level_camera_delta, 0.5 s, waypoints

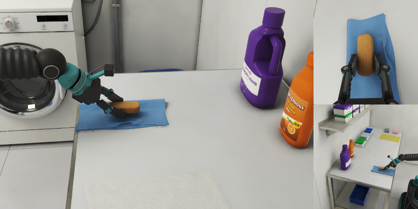R -100 559 837, 66 70 27, 9 28 -95, 37. Camera 1396, 1 55 84, 100 -2 0

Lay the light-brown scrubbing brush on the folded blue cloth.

R500504500500500500516
